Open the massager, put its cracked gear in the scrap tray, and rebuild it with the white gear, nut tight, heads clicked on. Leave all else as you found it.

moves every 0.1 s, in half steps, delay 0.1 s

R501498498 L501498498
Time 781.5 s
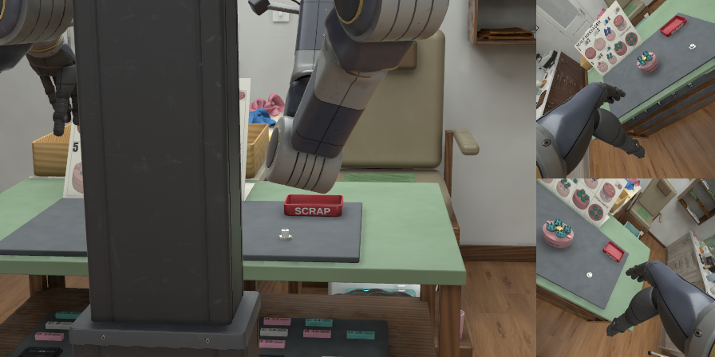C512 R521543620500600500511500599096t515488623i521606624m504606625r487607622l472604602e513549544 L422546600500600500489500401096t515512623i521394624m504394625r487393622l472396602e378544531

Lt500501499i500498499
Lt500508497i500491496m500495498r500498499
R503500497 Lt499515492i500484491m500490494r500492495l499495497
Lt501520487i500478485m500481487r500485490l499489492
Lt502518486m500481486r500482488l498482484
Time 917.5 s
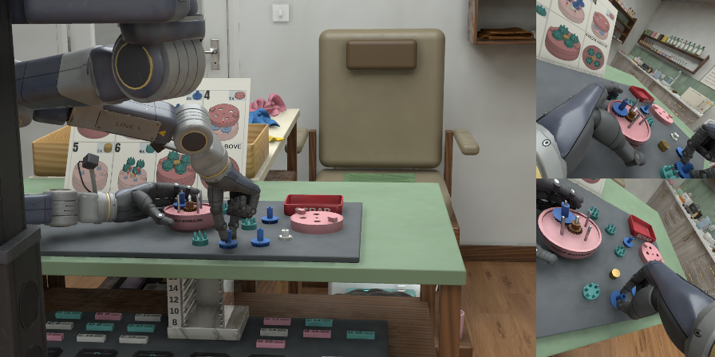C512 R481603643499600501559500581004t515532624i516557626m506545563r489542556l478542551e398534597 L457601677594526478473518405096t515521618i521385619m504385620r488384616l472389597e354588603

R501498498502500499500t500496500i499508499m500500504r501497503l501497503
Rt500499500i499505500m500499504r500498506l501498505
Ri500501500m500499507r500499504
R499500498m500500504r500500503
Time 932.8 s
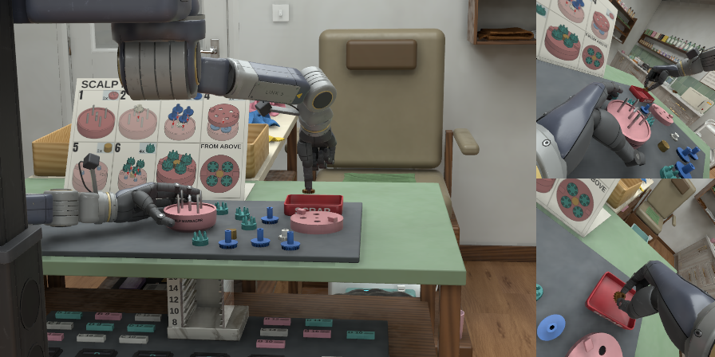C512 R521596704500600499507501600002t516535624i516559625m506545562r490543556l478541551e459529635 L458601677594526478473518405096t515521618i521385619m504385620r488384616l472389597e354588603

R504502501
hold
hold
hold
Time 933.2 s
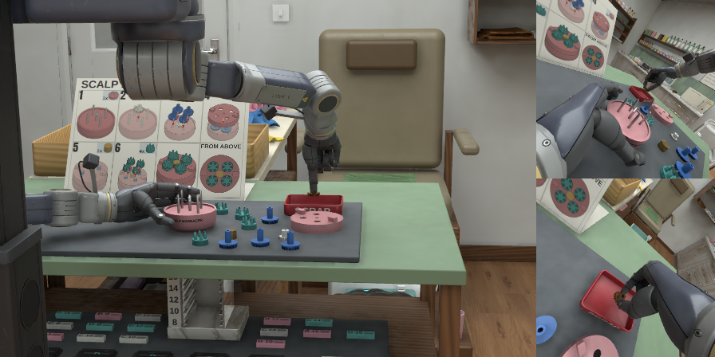C512 R523597705500600500507500600002t516535624i516559625m506545562r490543556l478541551e462531635 L457601677594526478473518405096t515521618i521385619m504385620r488384616l472389597e354588603

hold
R499516496506500498500
R498534494512500498500e499516498
R498536494e501512498
R499526496t499506499i501494498
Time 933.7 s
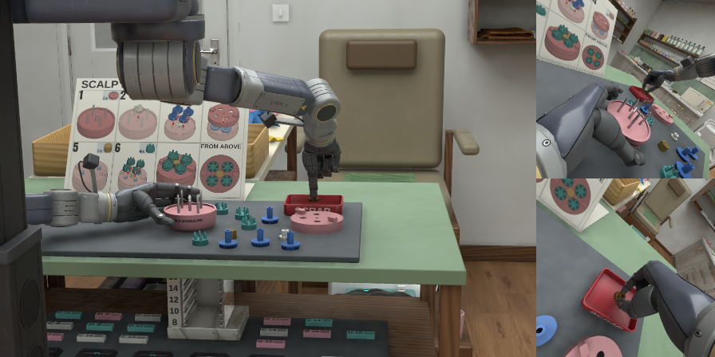C512 R523601705501600504507496600002t516535624i516559625m506545562r490543556l478541551e461532635 L457601677594526478473518405096t515521618i521385619m504385620r488384616l472389597e354588603

R499514496t500502499i501498499
Rt500499500i500501500
Rt500498500i499502500
Rt500497500i499503500
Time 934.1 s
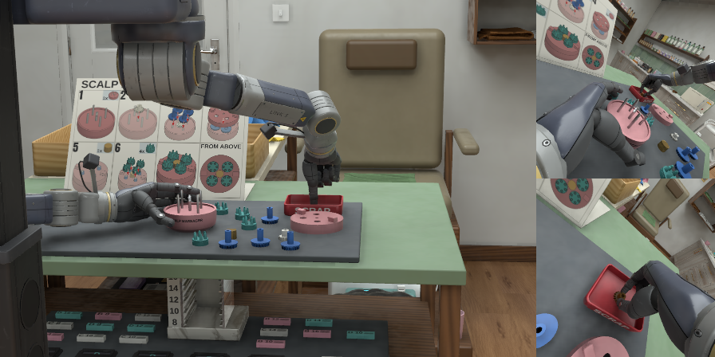C512 R523605705501600505507495600003t515534624i516560625m506545562r490543556l478541551e462534635 L457601677594526478473518405096t515521618i521385619m504385620r488384616l472389597e354588603

Rt500496500i499504500
Rt500495500i500505500m500499505r500500503l500500503
Rt500495500i500504500m500499504r500499504l500499503
Rm500499508r500498507l501498506
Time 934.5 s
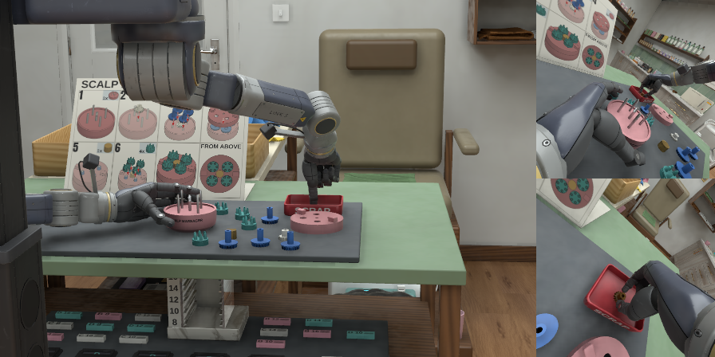C512 R523605705501600505507495600009t515530624i515564625m506545563r490543556l478541551e462534635 L457601677594526478473518405096t515521618i521385619m504385620r488384616l472389597e354588603

Rm500500505r500499504l500499504
Rm500500503r500501504l500500503
Rm500500502r500500502l500500502
Rm500500502r500500502
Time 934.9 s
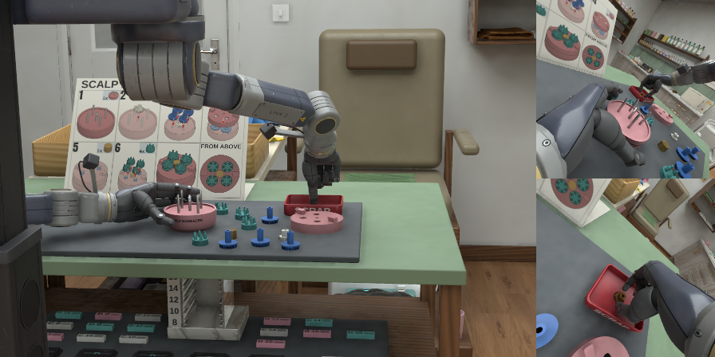C512 R523605705501600505507495600013t515527624i515567625m506544570r490541563l478540557e462534635 L457601677594526478473518405096t515521618i521385619m504385620r488384616l472389597e354588603

hold
Rm500500502r500500501l501500501
Rm500500502r500499501
Rm500500502
R498498499m500500502r500499501l500499501
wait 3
R497478497
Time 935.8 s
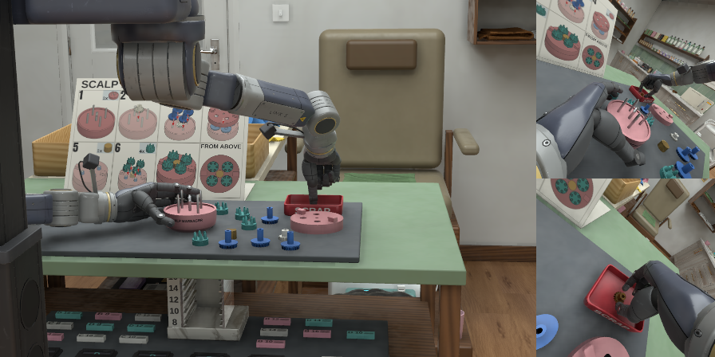C512 R523605705501600505507495600013t515527624i515567625m506543574r490540566l478539560e462534635 L457601677594526478473518405096t515521618i521385619m504385620r488384616l472389597e354588603

R496454495t500499500
R494436485t500504500i500495499m500500499r500500499l501500499
R488432468t500501500i500499500m500501500r500501500l501500500e472460504
R480444439498500501500t500503499i500496499m500500499
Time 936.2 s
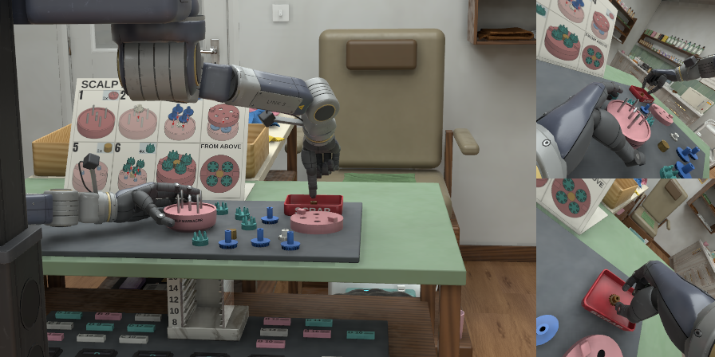C512 R522596703501600505508495600013t515527624i515566625m506543574r490540566l479539560e459530635 L457601677594526478473518405096t515521618i521385619m504385620r488384616l472389597e354588603

R472462414496500501500t500499500i500502500m500500501r500500501
R467484403e441488490
R466502400496500499500e447492489
R468516399
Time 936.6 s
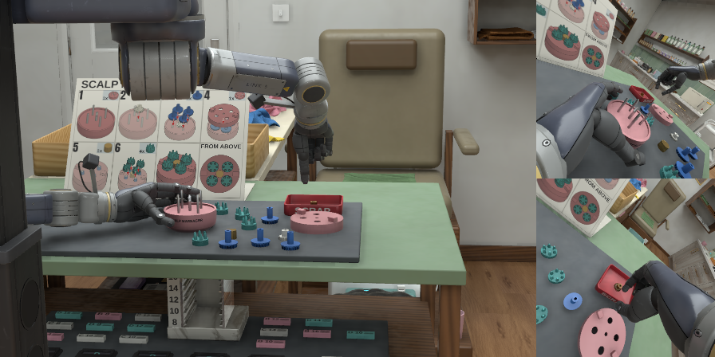C512 R517588687501600504508496600011t515529624i516565625m506543574r490540566l479539560e447524634 L457601677594526478473518405096t515521618i521385619m504385620r488384616l472389597e354588603

R468524399496500501500
R469530403e469514488
R471534409496498501500e476512490
R478532425494498502500
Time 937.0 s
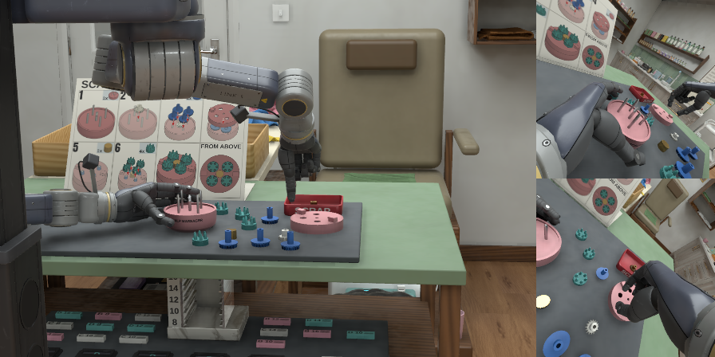C512 R510592666501600503508497600012t515528624i516566625m506543575r490540566l479539560e437526631 L457601677594526478473518405096t515521618i521385619m504385620r488384616l472389597e354588603

R485528448
R492516473
R497506490
hold
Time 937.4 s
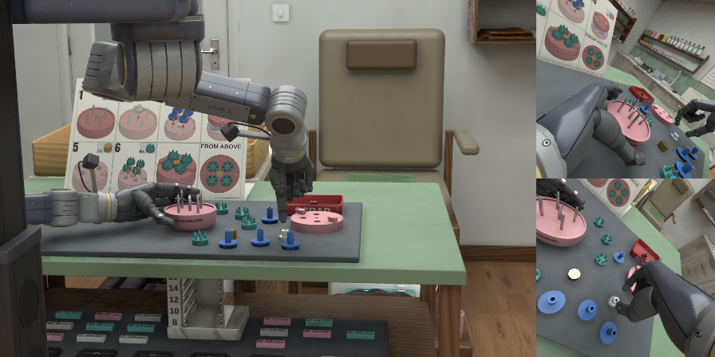C512 R506598654500600500507500600012t515528624i516566625m506543575r490540566l479539560e434529630 L457601677594526478473518405096t515521618i521385619m504385620r488384616l472389597e354588603

hold
R501516498
R505532496
R505532496
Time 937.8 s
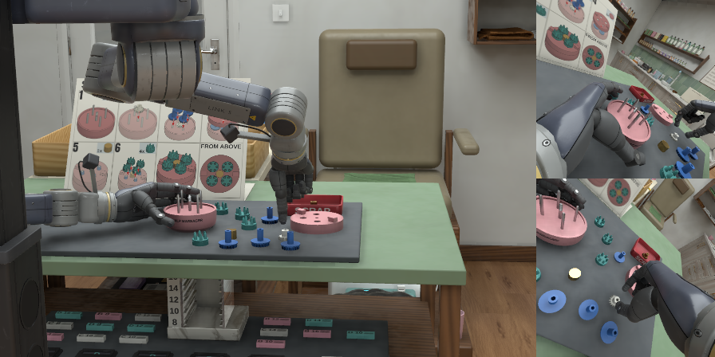C512 R506600654500600500507500600012t515528624i516566625m506543575r490540566l479539560e435530630 L457601677594526478473518405096t515521618i521385619m504385620r488384616l472389597e354588603

R501524498500502500500
R499514498
R498504499500500500500
Re501494502
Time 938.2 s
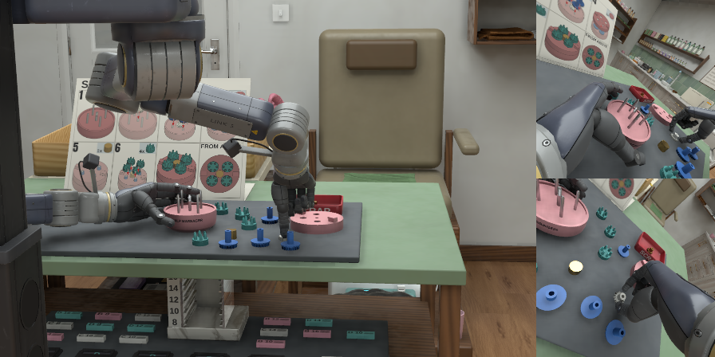C512 R507605654500600500508500600012t515528624i516566625m506543575r490540566l479539560e436534630 L457601677594526478473518405096t515521618i521385619m504385620r488384616l472389597e354588603

Rt500503500i500498500
R501498498t500504500i500497500
hold
Rt500503500i500497500
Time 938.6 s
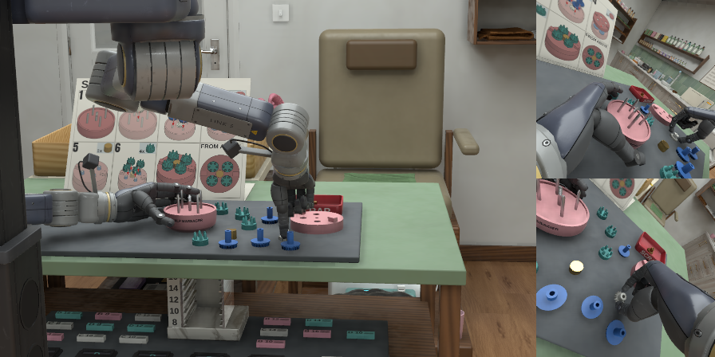C512 R507606654500600500508500600009t515530624i516565625m506543575r490540566l479539560e436533630 L457601677594526478473518405096t515521618i521385619m504385620r488384616l472389597e354588603

Rt500503500i500497500
Ri500497500
Rt500503500i500496500
Rt500503500i500496500
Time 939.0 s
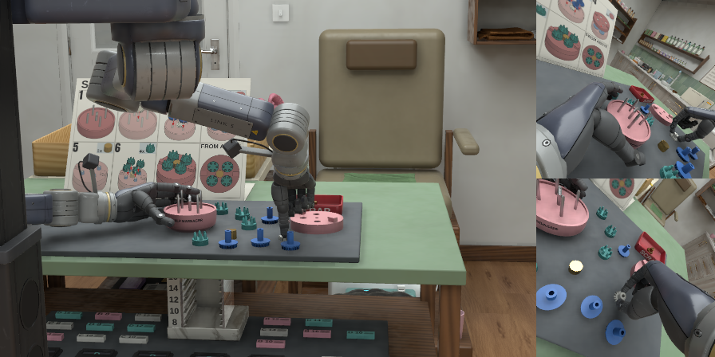C512 R507605654500600500508500600004t515533624i516561625m506543575r490540566l479539560e436533630 L457601677594526478473518405096t515521618i521385619m504385620r488384616l472389597e354588603

Rt500501500i500499500
Rt500505498i501495498m500500498r500500498l500501499
Rt500508497i501493497m500500497r500500497l500500497
Rl501500497
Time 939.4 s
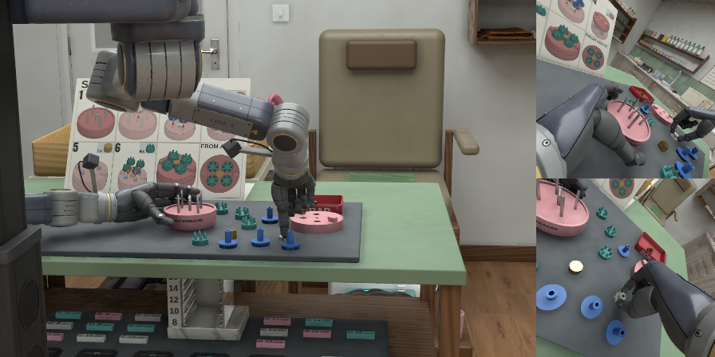C512 R507605654500600500508500600003t515534624i516560625m506543574r490540566l479539560e436533630 L457601677594526478473518405096t515521618i521385619m504385620r488384616l472389597e354588603

Rt500508498i501493498m500500497r500500497l501500497
Rm500500497r500500497l501500497
Rm500500497
R499498498t501507498i501492498m500500497r500500497l500500498
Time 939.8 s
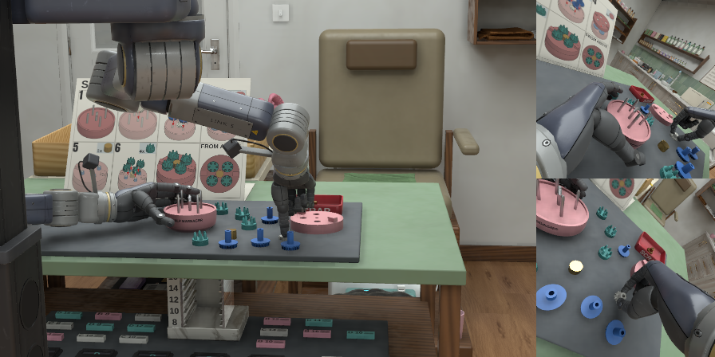C512 R507605654500600500508500600001t515535624i516560625m507544571r490540562l479539556e436533630 L457601677594526478473518405096t515521618i521385619m504385620r488384616l472389597e354588603

R499490498
R496480499m500500497r500501497l500500498
R476464509
R456450519m500500497r500501498l500501498e452462485
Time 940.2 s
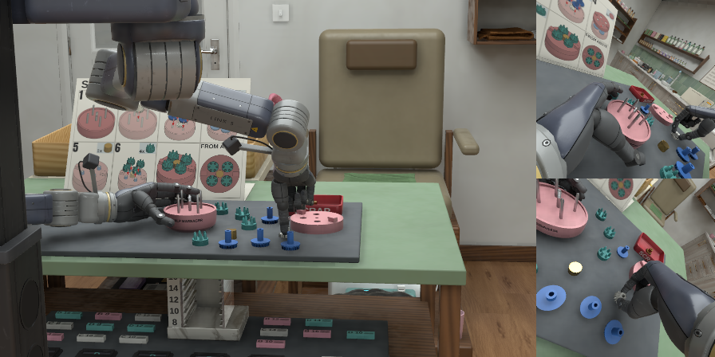C512 R507604654500600500508500600001t516535624i516559625m507544568r490540559l479539554e435532630 L457601677594526478473518405096t515521618i521385619m504385620r488384616l472389597e354588603

R436448530e438456475
R425454537t500507498m500500497r500501498e429458465
R420460539e434460459
R418464539m500501498r499501499l500501499e435466457
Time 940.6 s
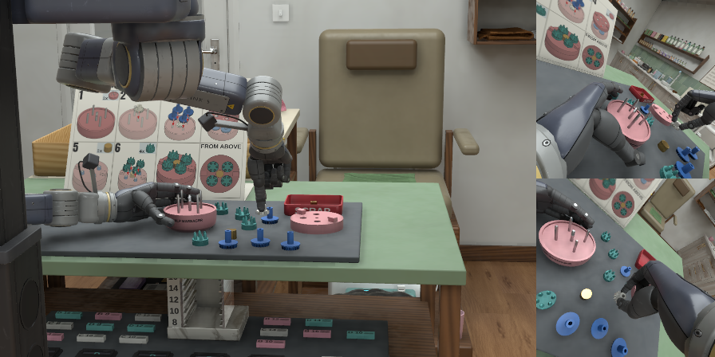C512 R494593660500600500508500600001t516535624i516559625m507544565r490541557l479540552e423524624 L457601677594526478473518405096t515521618i521385619m504385620r488384616l472389597e354588603

R416470540e441472451
R416474540e448472451
R416478540r500502499l500501500e457476454
R418484539e465484458
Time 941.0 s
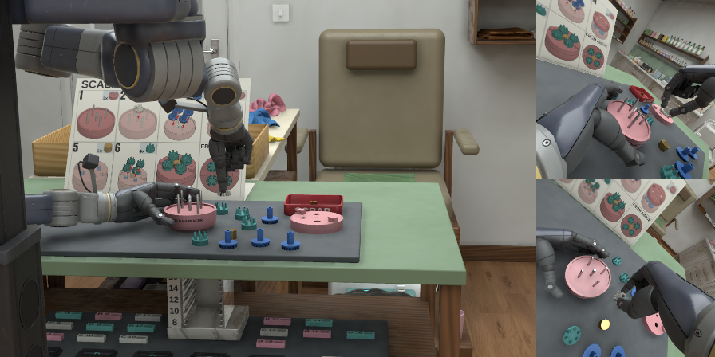C512 R476587669500600499508501600002t516535624i516559625m507545563r490542556l478541551e409516614 L457601677594526478473518405096t515521618i521385619m504385620r488384616l472389597e354588603

R434500532e471496467
R456510521
R479510508
hold
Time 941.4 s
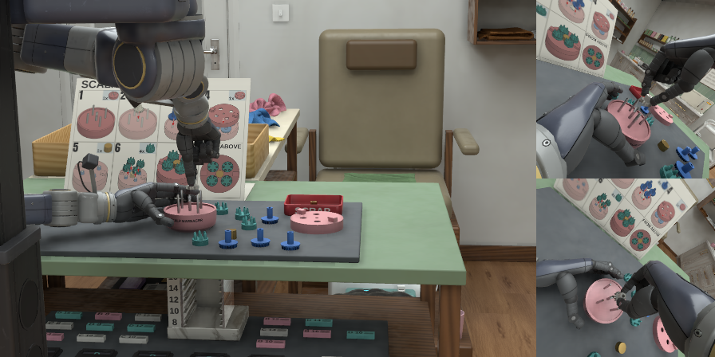C512 R461586677500600499508501600002t516535624i516559625m507545563r490543556l478542551e403515606 L457601677594525478473518405096t515521618i521385619m504385620r488384616l472389597e354588603

R499500498
hold
hold
R501504496504500501500
R502510493508500500500
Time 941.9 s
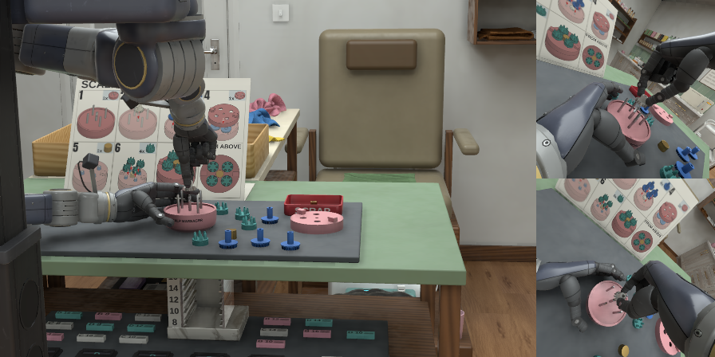C512 R460587677500600500508500600002t516535624i516559625m507545563r490543556l478542551e403515606 L457601677594526478473518405096t515521618i521385619m504385620r488384616l472389597e354588603

R502510493
R501508496
R499508498502500499500
R500512500
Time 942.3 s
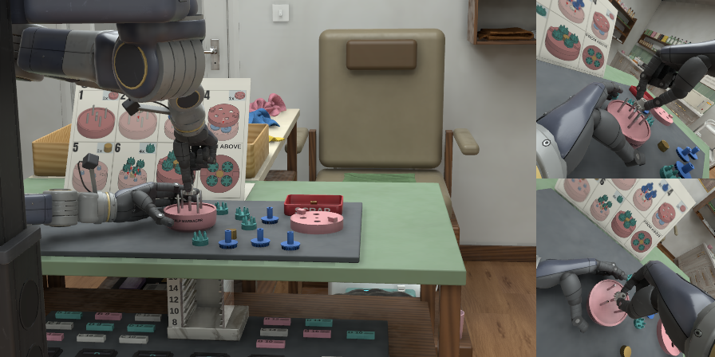C512 R460589676500600503508497600002t516535624i516559625m507545563r490543556l478542551e402518605 L457601677594526478473518405096t515521618i521385619m504385620r488384616l472389597e354588603

R501520498
R501524498
R501524498e504510505
R501522498
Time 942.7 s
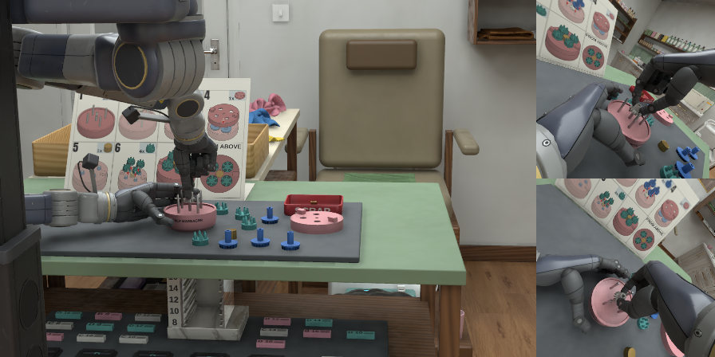C512 R460593677501600504508496600002t516535624i516559625m507545563r490543556l478542551e402521605 L457601677594526478473518405096t515521618i521385619m504385620r488384616l472389597e354588603

R499516498
R499510498
R499504498
hold
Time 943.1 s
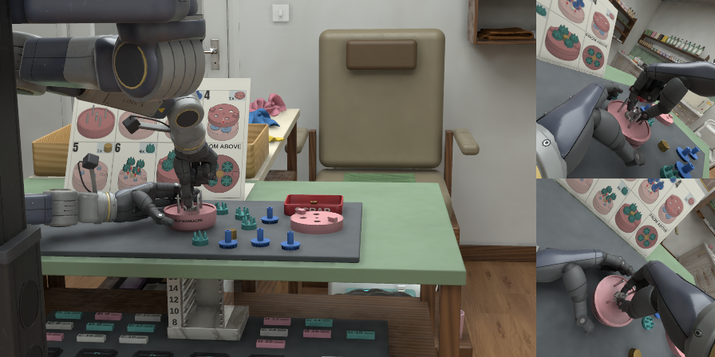C512 R460597677501600504508496600002t516535624i516559625m507545563r490543556l478542551e402523605 L457601677594526478473518405096t515521618i521385619m504385620r488384616l472389597e354588603

hold
Rt500503499i501496499
Rt501500500i500499500
Rt500498500i500502500
R501500498t500497500i500503500
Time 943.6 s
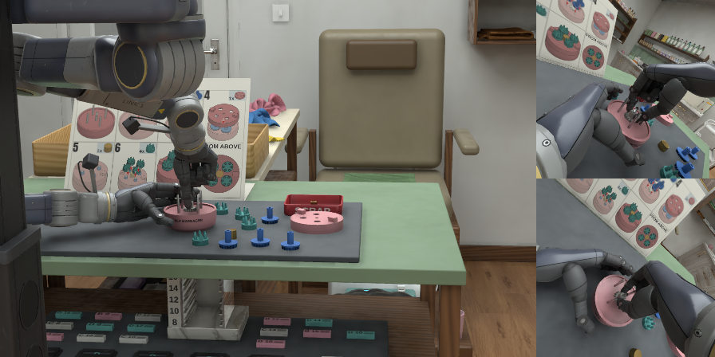C512 R460597677501600504508496600003t516535624i516560625m507545563r490543556l478542551e402523605 L457601677594526478473518405096t515521618i521385619m504385620r488384616l472389597e354588603

Rt500496500i500504500
Rt499495500i499505500m500500502r500499502l500499501
Rt499495500m500497504r500496504l500500503
Rm500500505r500499505l500499503
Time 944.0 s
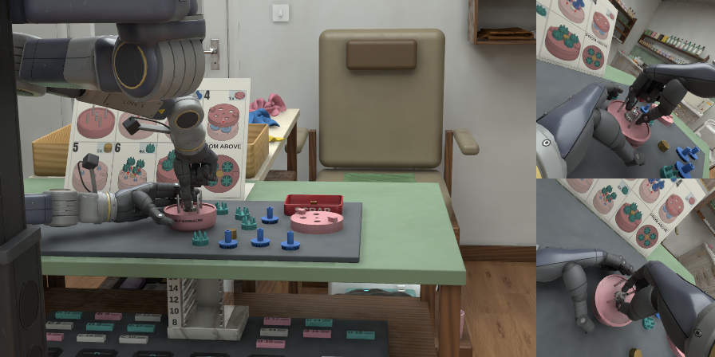C512 R460597677501600504508496600009t516530624i516564626m507545563r490543556l478542551e402523605 L457601677594526478473518405096t515521618i521385619m504385620r488384616l472389597e354588603

Ri500501500m500498506r500499503l501498506
Rm499502505r500500506
R499490498m499500506l500500503
R499476498r500499505l500500502
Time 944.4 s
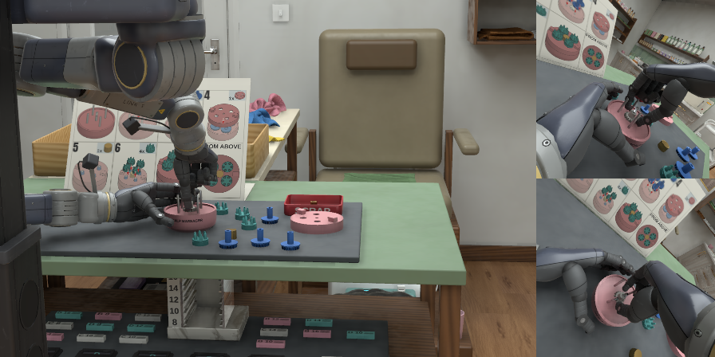C512 R460597677501600504508496600013t515527624i515567626m507543570r490541561l478539557e402523605 L457601677594526478473518405096t515521618i521385619m504385620r488384616l472389597e354588603

R501462498r500500502
R501456498m500500502
R503446495500504500500t500501500i500497499m500500501l501499501e502458499
R503432491499508502500t501506499i501493498m500500499r500500499l501500499
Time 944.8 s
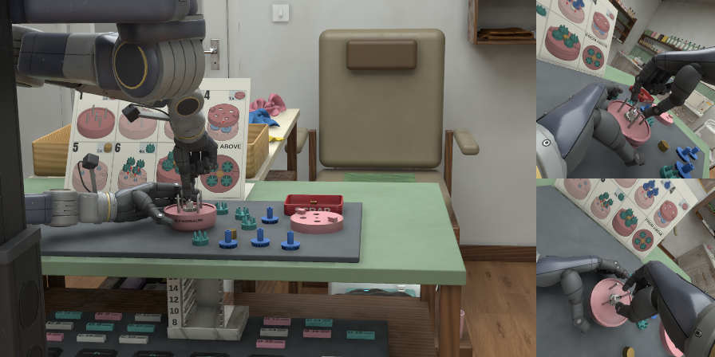C512 R461590677501600504508496600013t515527624i515567626m506543574r490540566l478539559e402519605 L457601677594526478473518405096t515521618i521385619m504385620r488384616l472389597e354588603

R515432475498510501500t500501500i500498500m500501500r500500501l501500501
R530450447498510501500t500504499i500496499m500500499r500500499l500500499
R542480429498512501500t500505499i500495499m500500497r500500497l500500497e490512488
R544514424498512501500t500499500i500501500m500500501r499500500l500500501e493536496
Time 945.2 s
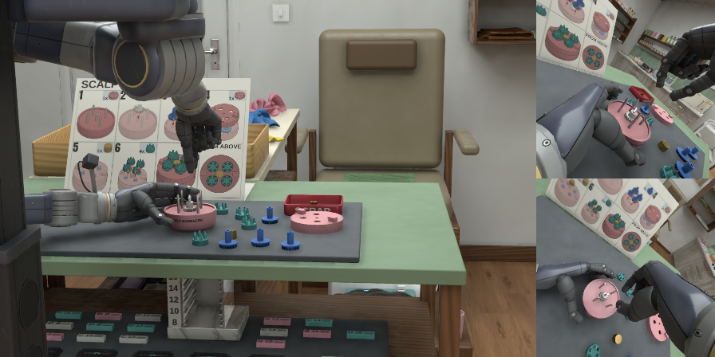C512 R464577671500600503515497599008t515530624i516563625m506544573r490540566l479539559e401509602 L457601677594525478473518405096t515521618i521385619m504385620r488384616l472389597e354587603

R545538426498510501500t500502500i500498500m500501500r500500499l501500500
R543552429498510501500t499496501i499504501m500500502r500500502l500500502
R541560434498512501500t500498501m500500501l500500501
R537562437498512501500
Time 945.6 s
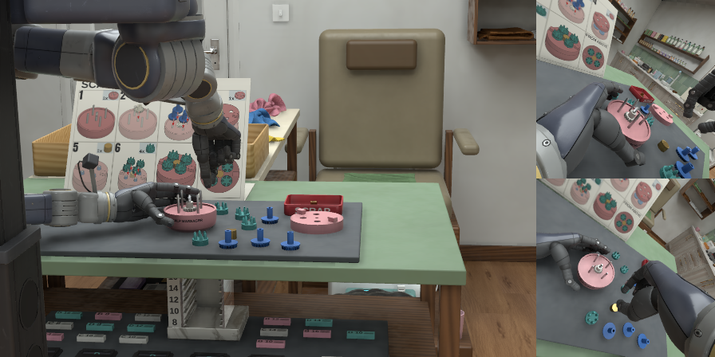C512 R473584655500600502523498597006t515532623i516561624m506544573r490540565l479539558e400518602 L457601677594526478473518405096t515521618i521385619m504385620r488384616l472389597e354588603

R532558447498510501500i500502501m500500501e510544514
R524548462498510501500
R514532477498510501500
R505512490
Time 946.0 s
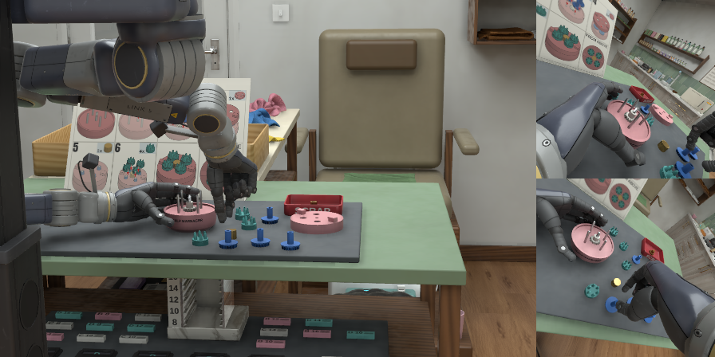C512 R480596644500600501531500595009t515530624i515564626m506544574r490540566l478539559e402528605 L457601677594526478473518405096t515521618i521385619m504385620r488384616l472389597e354588603

R499502496
hold
hold
hold
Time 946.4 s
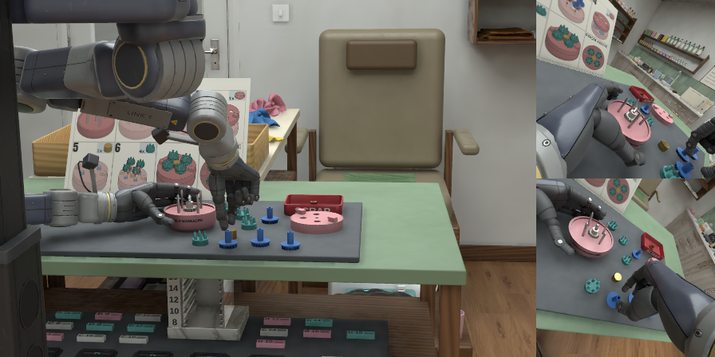C512 R481598642500600500534500594009t515530624i515564626m506544574r490540566l478539559e402529605 L457601677594526478473518405096t515521618i521385619m504385620r488384616l472389597e354588603

hold
hold
R502500499
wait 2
R499498498
R499500498
R499510498
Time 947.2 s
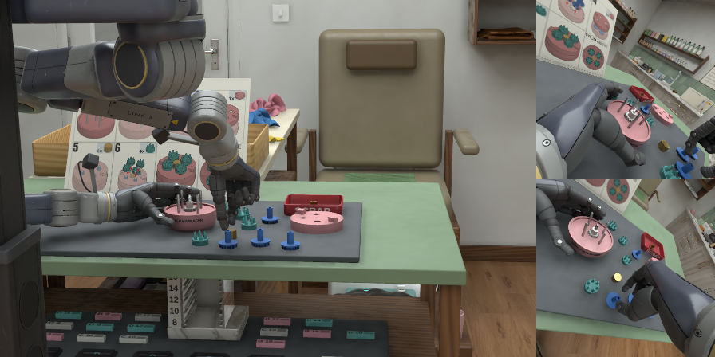C512 R481598643500600500533500594009t515530624i515564626m506544574r490540566l478539559e403529605 L457601677594526478473518405096t515521618i521385619m504385620r488384616l472389597e354588603

R499522498
R499524496
R501518498
R499508498
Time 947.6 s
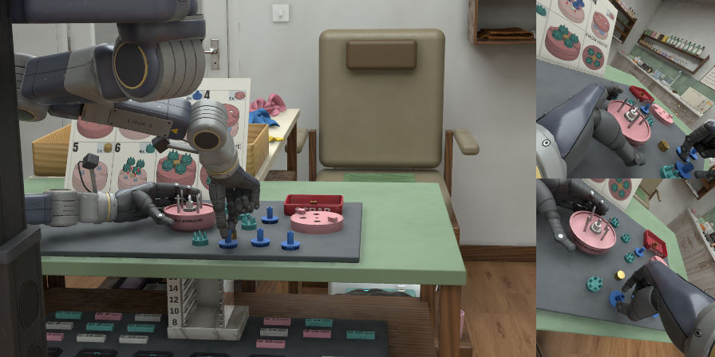C512 R481602643500600500533500594009t515530624i515564626m506544574r490540566l478539559e403532604 L457601677594526478473518405096t515521618i521385619m504385620r488384616l472389597e354588603

hold
hold
Rt500504500i500495500
R501500498t500505500i500494500
Ri500494500
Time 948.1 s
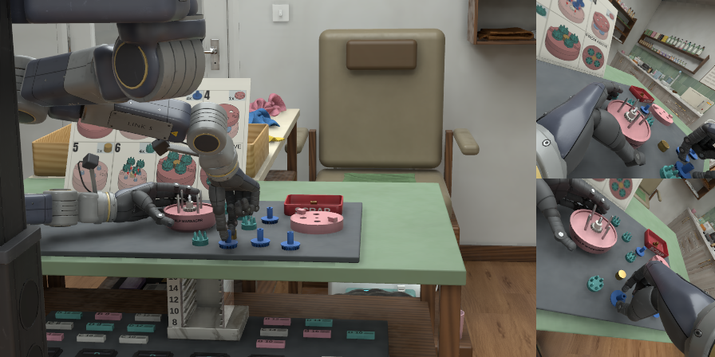C512 R481603643500600500533500594009t515530624i515564626m506544574r490540566l478539559e403533604 L457601677594526478473518405096t515521618i521385619m504385620r488384616l472389597e354588603

Rt500504500i501493500
Rt500504500i501494500
Rt500501500i501497499
Rt500506498i501494497m500500499r500500499l500500499
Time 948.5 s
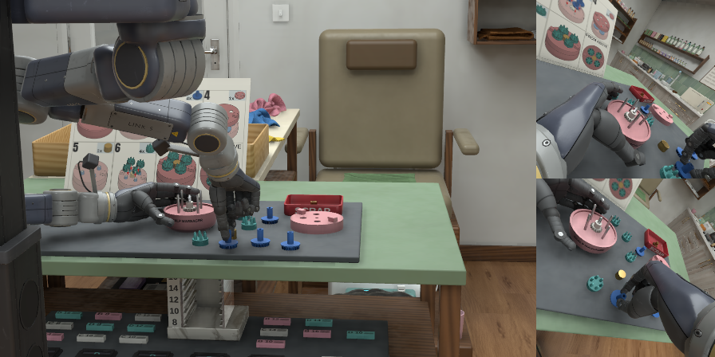C512 R481603643500600500533500594001t515534625i516558627m506544574r490540566l478539559e403533604 L457601677594526478473518405096t515521618i521385619m504385620r488384616l472389597e354588603

Rt501509497i501491496m500500497r500500497l501500497
Ri501492497
Rt501509497i501491497m500500497r500500497
Rm500500497r500500497l501501498
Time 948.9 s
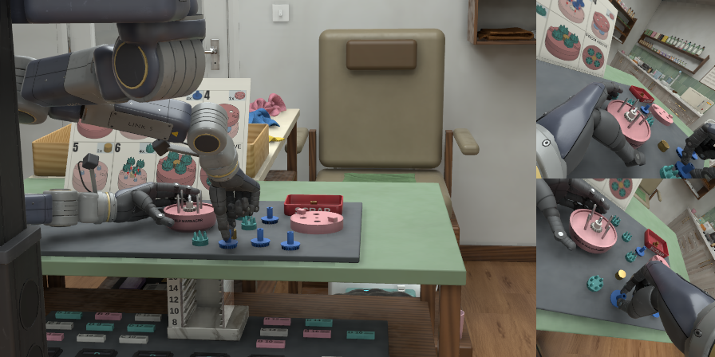C512 R481603643500600500533500594000t515535624i516556625m506544572r490540563l479539557e403533604 L457601677594526478473518405096t515521618i521385619m504385620r488384616l472389597e354588603

Rm500500497l501501498
Rt502509498m500500497r500500497l500500498
R499498498m500500497r500500497l500500498
R499490498
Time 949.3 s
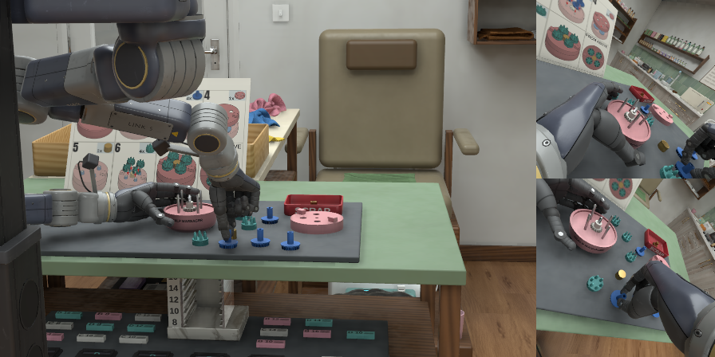C512 R481603643500600500533500594000t515535624i516556625m506544569r490540561l479540555e403533604 L457601677594526478473518405096t515521618i521385619m504385620r488384616l472389597e354588603

R498480501t502509497m500500497r500501497l500501498
R490466515500506500500e494456500
R481454533500510500500e486430494
R473450548500512500500m500501497r500501499l500501499e486418488 Le501500502
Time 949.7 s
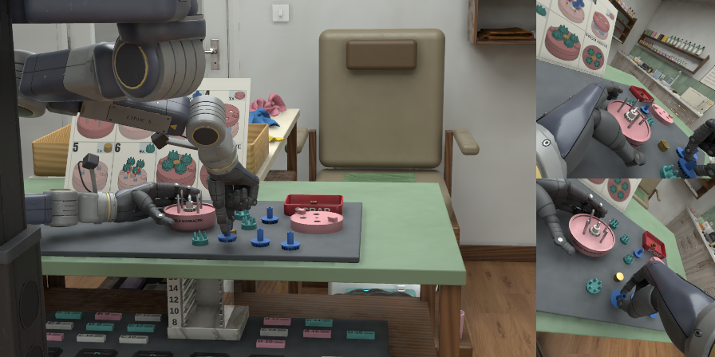C512 R480599644500600500535500594000t515535624i516556625m506544565r490541557l479541552e402529604 L457601677594526478473518405096t515521618i521385619m504385620r488384616l472389597e354588603

R469450557500514500500e489418484
R466454562500514500500
R465458565500514500500r499501499e490462480
R463464565502512499500e488502481
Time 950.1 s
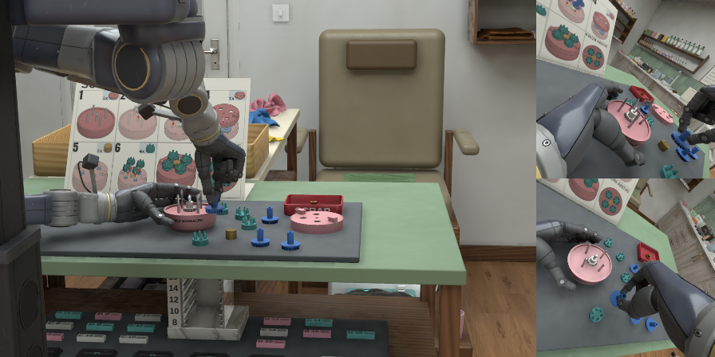C512 R473589656499600500544501590000t515535624i516556625m507545563r490542557l478541551e400511601 L457601677594526478473518405096t515521618i521385619m504385620r488384616l472389597e354588603

R466472560501512498500e492512488
R473490548500514500500
R483504532500514500500
R494506514
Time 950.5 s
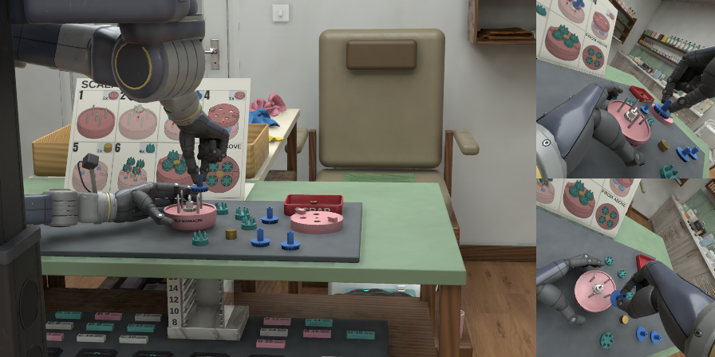C512 R466583670500600500553500585000t515535624i516556625m507545563r490542556l478542551e398512598 L457601677594525478473518405096t515521618i521385619m504385620r488384616l472389597e354588603

hold
R499500496
hold
hold
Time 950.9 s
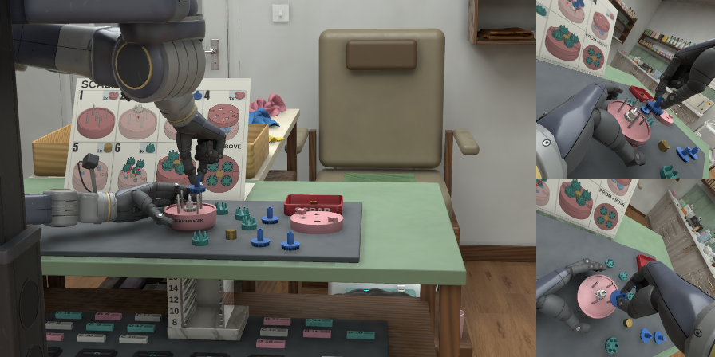C512 R465584672500600500556500583000t515535624i516556625m507545563r490542556l478542551e398513598 L457601677594526478473518405096t515521618i521385619m504385620r488384616l472389597e354588603

R501504498502500499500
R503508495504502499500
R501510496
R501512496
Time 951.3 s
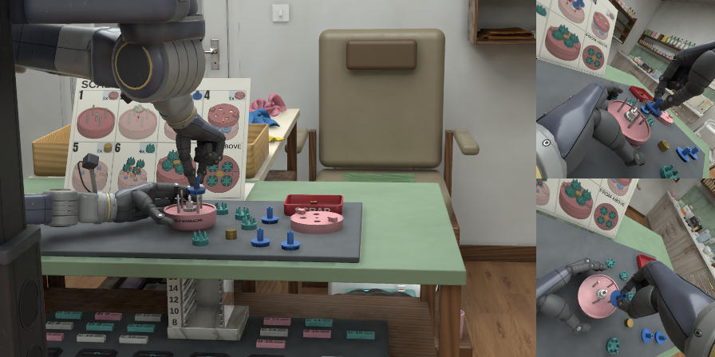C512 R465585672501600501556499583000t515535624i516556625m507545563r490542556l478542551e397514597 L457601677594526478473518405096t515521618i521385619m504385620r488384616l472389597e354588603

R499520498
R501528498
R501530498
R499528498501502502500e505510509
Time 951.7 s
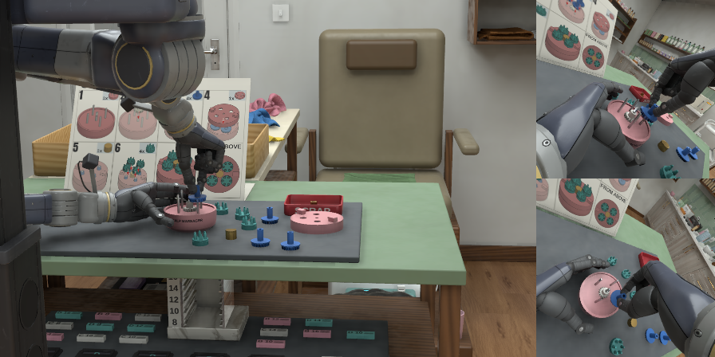C512 R465590672501600501556498583000t515535624i516556625m507545563r490542556l478542551e397517597 L457601677594526478473518405096t515521618i521385619m504385620r488384616l472389597e354588603

R499518496501514502500
R499508496500528500500
R499502498500536500500
R499502498500536500500
